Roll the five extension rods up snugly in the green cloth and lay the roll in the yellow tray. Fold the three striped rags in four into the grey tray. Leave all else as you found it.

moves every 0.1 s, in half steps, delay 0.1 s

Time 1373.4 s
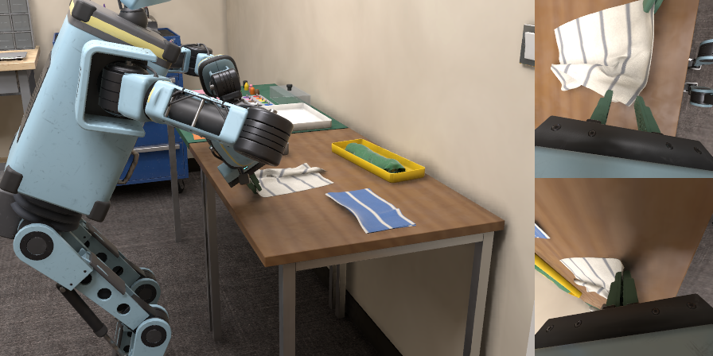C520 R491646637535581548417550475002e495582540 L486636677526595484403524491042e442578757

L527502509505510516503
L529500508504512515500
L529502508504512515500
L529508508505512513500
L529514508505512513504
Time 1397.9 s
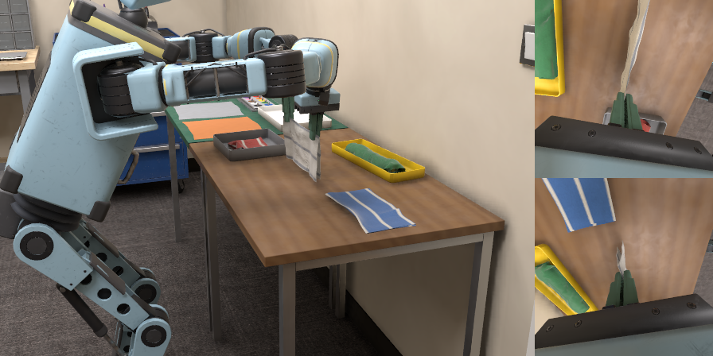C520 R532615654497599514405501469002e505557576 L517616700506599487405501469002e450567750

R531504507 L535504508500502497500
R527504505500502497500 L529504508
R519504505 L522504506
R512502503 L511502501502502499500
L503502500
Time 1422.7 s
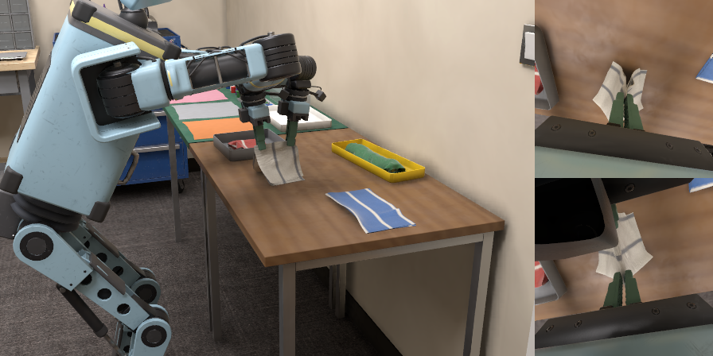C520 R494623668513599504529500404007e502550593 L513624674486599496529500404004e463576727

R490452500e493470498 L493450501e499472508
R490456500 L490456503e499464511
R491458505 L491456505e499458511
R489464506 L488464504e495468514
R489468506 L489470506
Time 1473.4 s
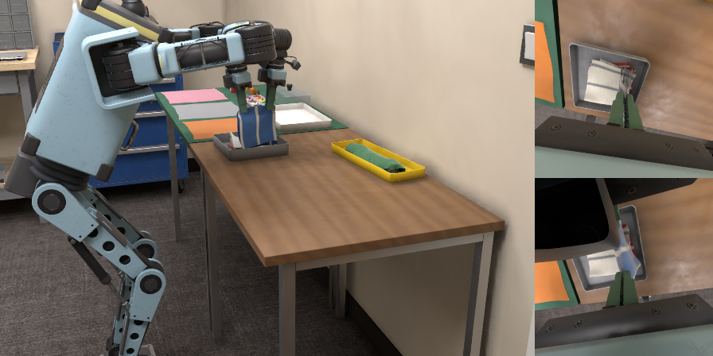C520 R481613725513599505534500406002e491551648 L500615732487599496533500406005e453565789

R505496483 L505498483
R506498482 L505498483
R506500482 L506500482
R507500479 L508500481
R507502477 L509502475
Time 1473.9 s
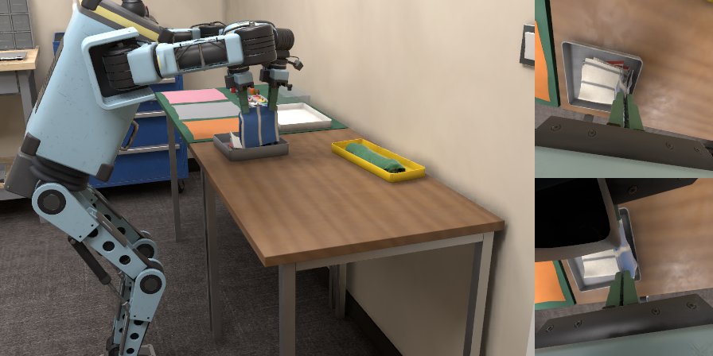C520 R482613720513599505533500406002e491552642 L502614728487599496533500406005e454565784

R509504475 L509504475
R507508479 L507508479
R505512486 L506512488
R500514497 L500516497
R496514508 L498518507
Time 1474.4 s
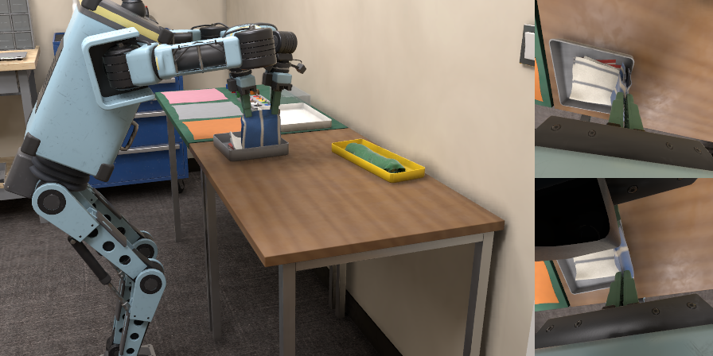C520 R484615716513599505534500406002e491553638 L503617723487599496533500406005e455566780

R495510517499500498500 L495514517497498500500
R493504521498500497500 L493506521
R491502525496500498500 L491502525496500498500
R490502526496500498500 L491502525496500498500
R491502525496498498500 L493504526494500499500
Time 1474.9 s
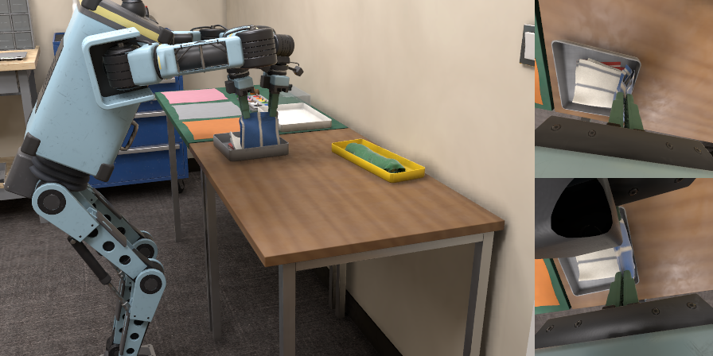C520 R482617722514599502533497406002e491553646 L501619729488599493534497406005e453568787

R493502523496498498500 L493504523494500499500
R493502521496500498500 L492504522496500498500
R492504519496500498500 L492504519496500498500
R494504518497500500500 L494504518496500498500
R494504518497500500500 L494504518496500498500
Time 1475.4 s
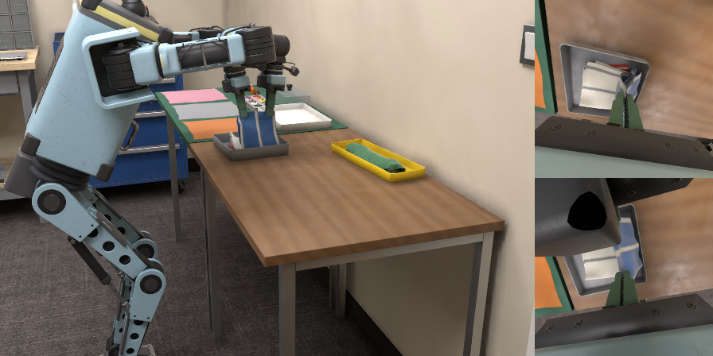C520 R480618727516599499534493406002e491553654 L499620734489599489534493406004e451570795

R494504518496500498500e497492525 L495504517496500498500
R494504515496500498500 L495504517
R495502514497500500500 L495504514497500500500
R497502510497500500500 L497502510497500500500
R497502505 L498504507497500500500
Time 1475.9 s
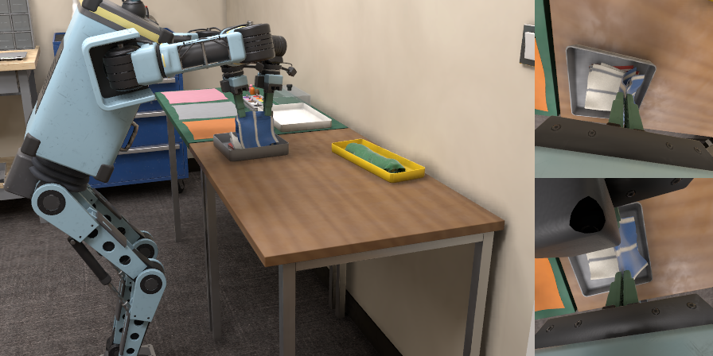C520 R479619731517599496534490406002e490553660 L498621738490599486534490406004e449571801

L500500503
hold
hold
hold
hold
R500500500e502512499
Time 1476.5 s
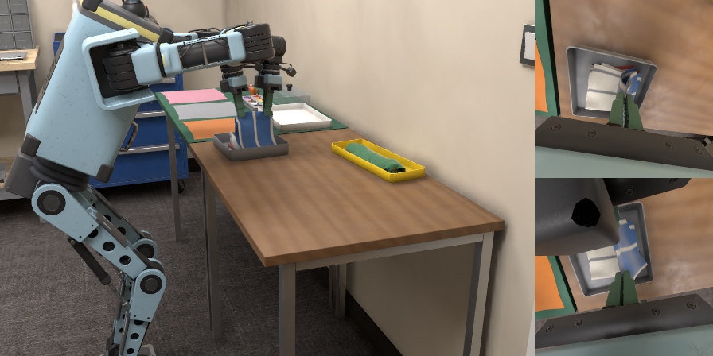C520 R478619731517598495534490406002e490553660 L498621739490598485534489406004e448571801

Re505532496
Re504548499
Re503556498
Re502554499
R498502504497500500500e499540508 L500504503
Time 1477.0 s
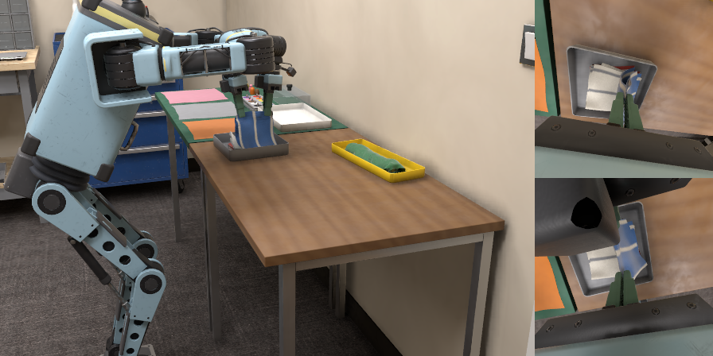C520 R479618731517599495534490406002e491564660 L498621739490598485534489406004e448571801

R497504510494500499500e496518521 L497506510496500498500
R495504517493500498500 L497506515495502497500
R492508519493500498500 L495510519493500498500
R493510521492500496500 L493510521492500496500
R493510521490500497500e491488537 L493512521490500497500
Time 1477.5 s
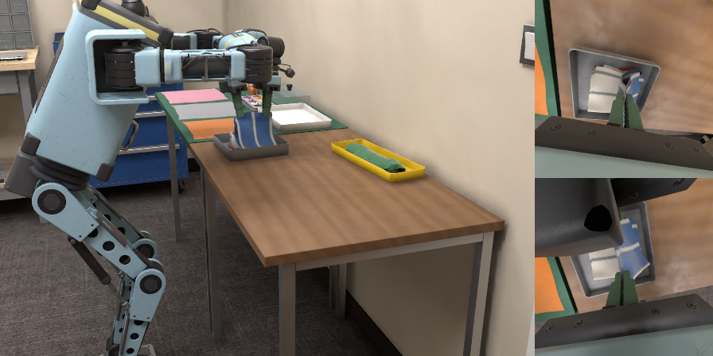C520 R477620735518598490533485407002e489567667 L497623742492598482534485407004e445573807

R492512522490500497500e487478545 L492514522490500497500
R493512523489500496500e486480544 L492516522489500496500
R493514523489500496500 L493516523488500494500
R492518522489500496500 L493520523489500496500
R493520521489500496500 L493522523488500497500
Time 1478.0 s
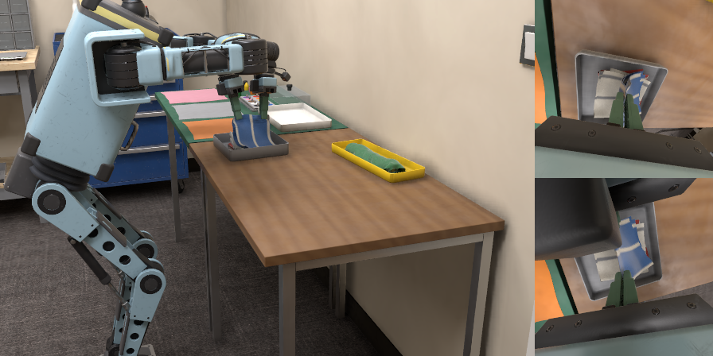C520 R475624741521596481533475409002e485564679 L495627748496596472533475409004e439578815

R493522521486500495500 L493522521486500495500
R492522519486500495500e480522539 L495524519486500495500
R494522518489500496500 L494522518489500496500
R495520517489500496500 L495524517489500496500
R494518515489500496500 L497522515489500496500
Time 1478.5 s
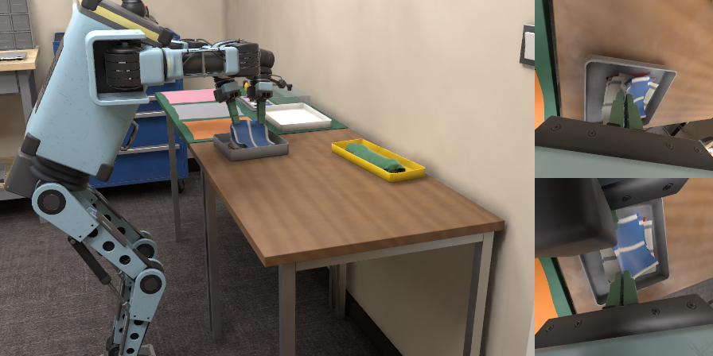C520 R474630746525592470531463412002e480568690 L493633753499592462531464412004e432584822

R493518513492498496500 L495522514489500496500
R496518511492498496500 L496520511492500496500
R496516508493500498500 L497518510493500498500
R496514508493500498500 L499516508493500498500
R497510505 L499512506
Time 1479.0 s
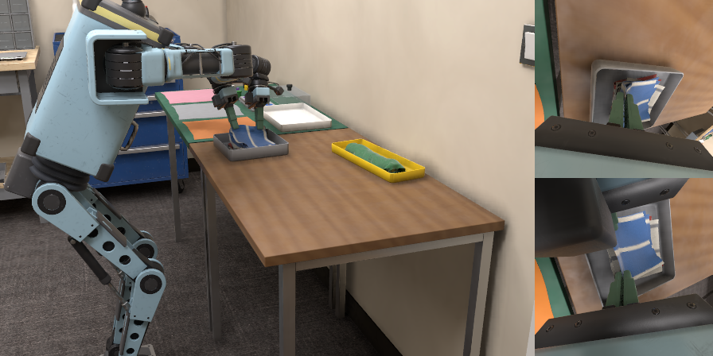C520 R472634749528589463530456416002e475571696 L492638756501589454530456415004e427588825

R498504501497500500500
R500500500
hold
hold
R499500498500500500510 L502498499499500498510
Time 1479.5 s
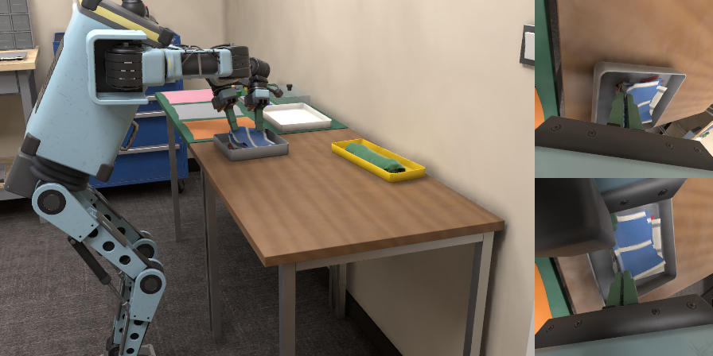C520 R472635749528588462530454416002e474571697 L491640756502588453530455416004e427589825

R498498497503500500508 L502498499499498498506
R498498497e505514491
Re502528493 L499500498
R502502499500500500506e499532496 L499500498500500500506
R502498499e500516497 L502498499
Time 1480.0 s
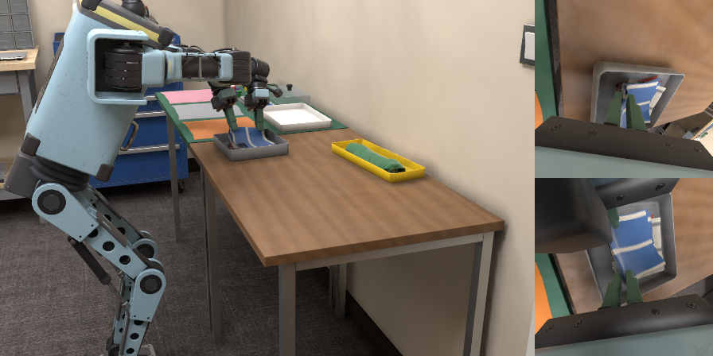C520 R472635749528589463530455416016e475575695 L492639756503588453530454416016e426589826

R502496496e502498499 L502496496
Re503492498
hold
R498494507e496488508 L497496505
R495484514e493480513 L495484514
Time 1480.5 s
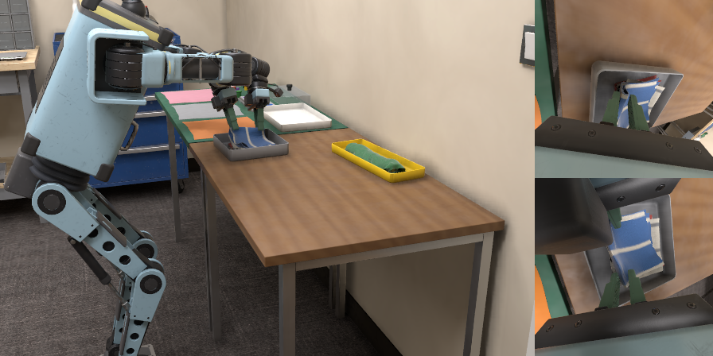C520 R472634749528589463530455416016e475574695 L492638756503588453530454416016e426588826

R492476519501500502500e491488515 L493474521503500500500
R492470522504502502500e493504508 L491470525507500502500
R493464521511500504500e502494499 L493464521511500504500
R495464514517500505500e513472487 L495462514515500506500
R501464504522500506500e525458470 L500458503522500508500
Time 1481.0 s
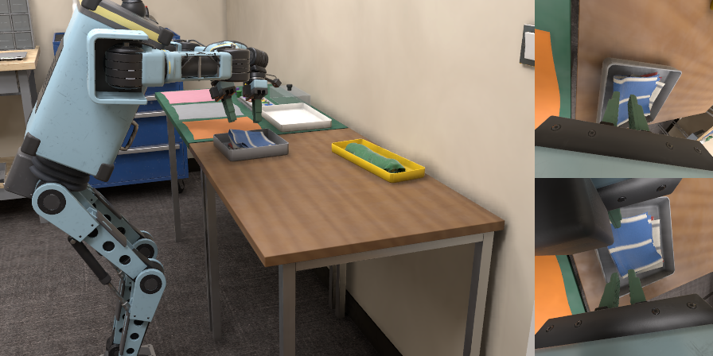C520 R470626754526592469531462413016e475570696 L490630761501591460531461413016e426582828

R503466495526500510500e534458453 L501458494527500509500
R505466486530500512500e539468439 L505458486530500509500
R505468483531500511500 L505460483531500511500
R505478486522500508500 L505472486522500508500
R502490493
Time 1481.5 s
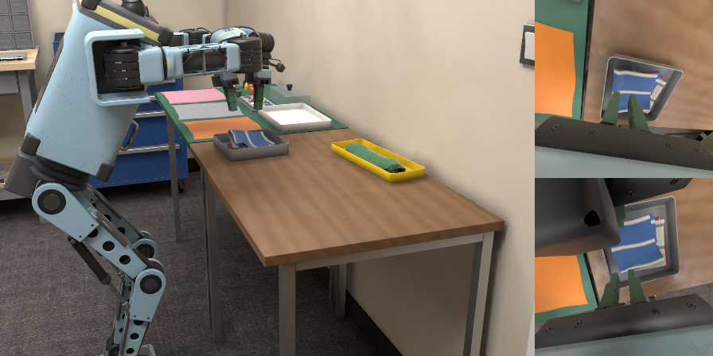C520 R471617751518598493533487407016e484563681 L491619758492598483534487407016e437572819

L498500501501500502500
L500500503
hold
hold
hold
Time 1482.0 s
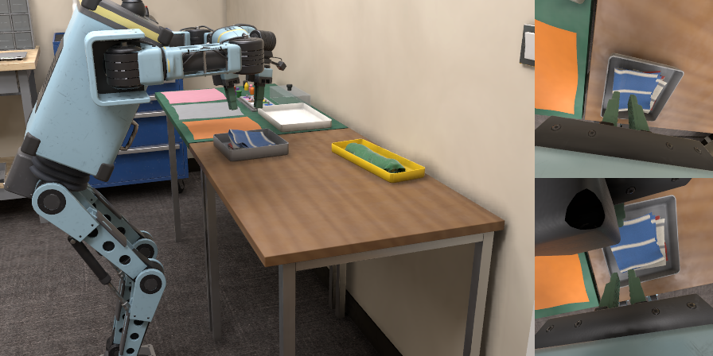C520 R471617751517598493534488407016e484564681 L491619758492598484534488407016e438572818

hold
L499502498
L500502497
hold
hold
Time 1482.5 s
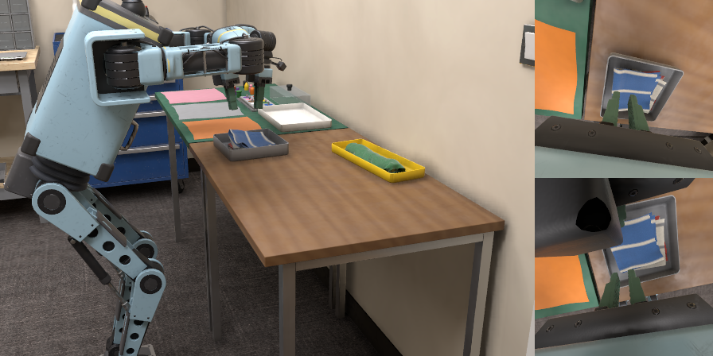C520 R471617751517598493534488407016e484564681 L491620758492598484534487407016e438572818

R499502498501500502500 L498496504500504500500
R500502497501500502506 L496490511502506499505
R502502496502500503500 L495482517502508499500
R501500494502500503506 L493480521504510499509
R499502493502500506500 L491476525504514499500
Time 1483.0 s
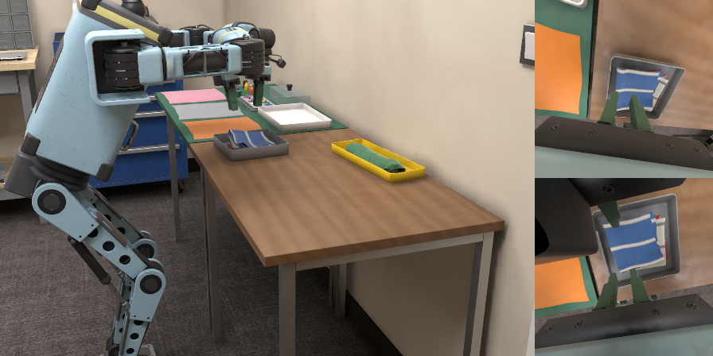C520 R471618750515599495534490406026e485564679 L490616761491599486528489405026e437570820

R498504494502500506505 L491474527504516499504
R501504494502502506500 L491474527503516498500
R501504494502502506505 L490476526503516498505
R501506494502500506500 L491478525504514499500
R499508493502500506505 L493478523504514499504
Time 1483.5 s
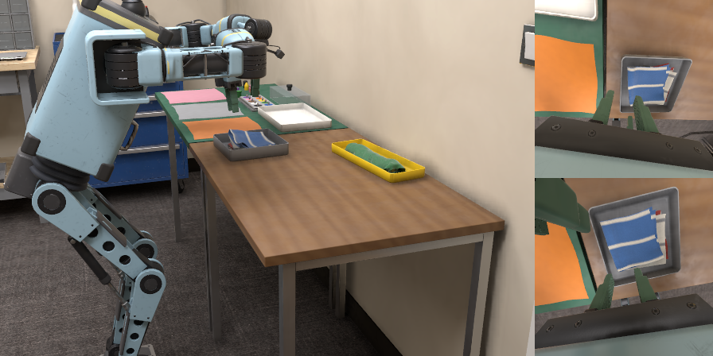C520 R471619749510599496534493406036e486566676 L487610768491599491514492401035e434566823

R501508492502500506500 L492480522504516499500
R501508492502500506505 L490482523503516498503
R499508493502500506500 L492484522503516498500
R499508496502500506505 L492484519500514497500
R501508494502500506500 L491486517500514497500
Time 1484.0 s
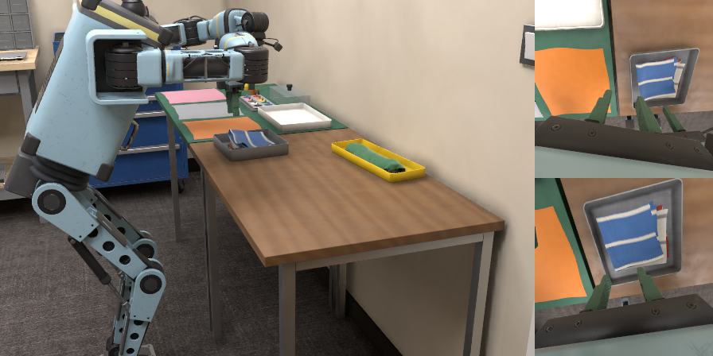C520 R471621747504600498534497406051e487569673 L485605774492600494499494400042e431563826

R501508492504500505504 L491488517499516496504
R501508492504500505500 L492486516499516496500
R501508494 L490486516499514496500
R501510494500500503500 L490486516500514497500
R501512492500500503504 L490488516500516497505
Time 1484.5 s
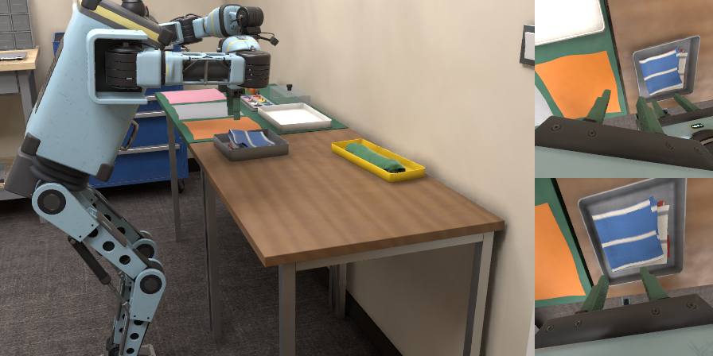C520 R472623745500600500534500406055e488571669 L482601778495600494485494401046e427562830

R501512492 L488488514499516496500
R502512493 L487488513499516496500
R502514493 L487488513499516496500
R503516490500500500503 L489490511499516496504
R503516490 L489492511500514497500
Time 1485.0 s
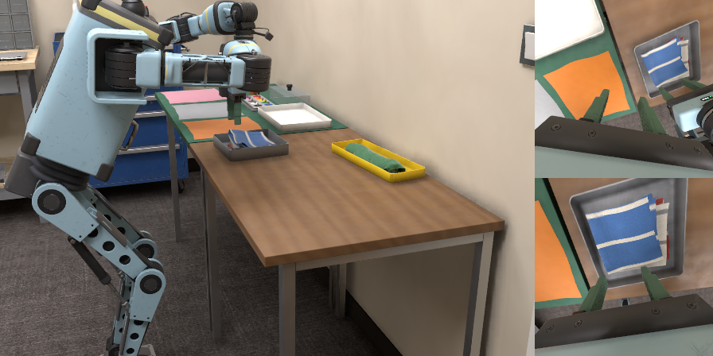C520 R472627743500600500534501406062e489573667 L479598782498600494470494405055e423562833

R502516493 L487492510500514497500
R501518494 L487492510499516496500
R502518493500500500503 L485494510499516496504
R501516492 L486496508500514497500e483492511
R501514492 L489496506499512498500
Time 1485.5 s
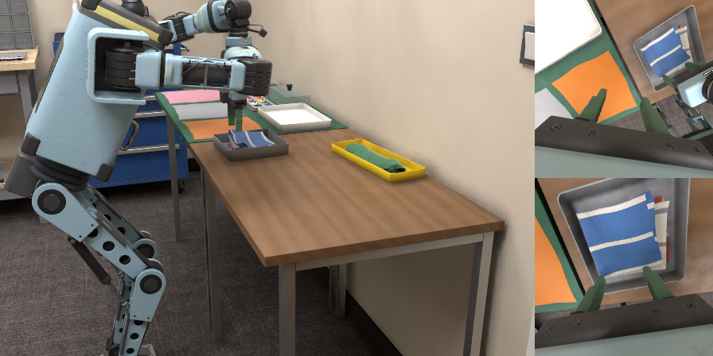C520 R473631741499600500534501406065e489575665 L475597784501600494457495410059e418561836

R501512494 L492498503499510498500
R500512497 L494502502499506498500
L496500501
hold
hold
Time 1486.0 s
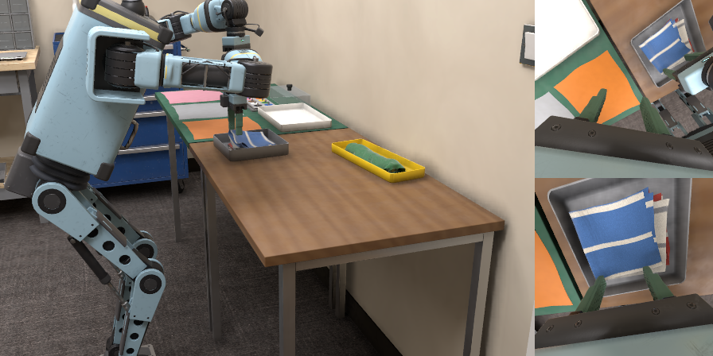C520 R473633740499600500534501406065e489576664 L474596785502600493453495412059e416561838

hold
R500504500
R500508500
R500514500499500498500
R500518500
R500520500
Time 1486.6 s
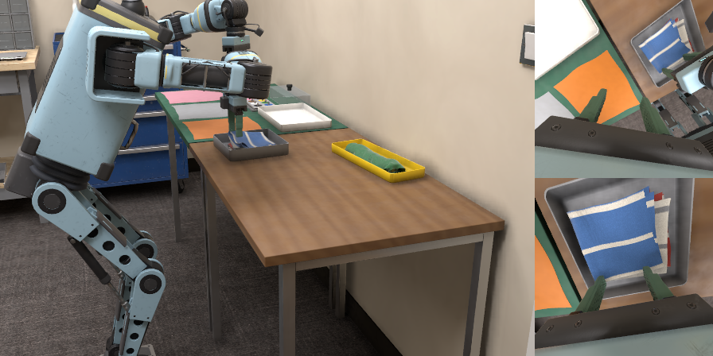C520 R473636740500600500534500406065e488578665 L474596785502600493453495412059e416561837

R502518499
R500514500
R500512500
hold
hold
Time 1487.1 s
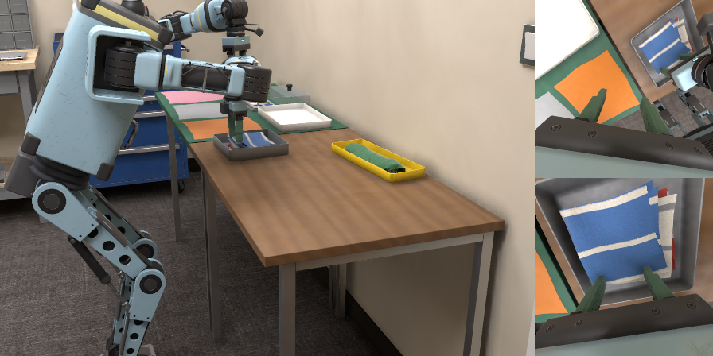C520 R473640740500600500534500406065e488580665 L474596785502600493453495412059e417561837

hold
R501502502
R500506500
R500510500
R500510500
R500512500
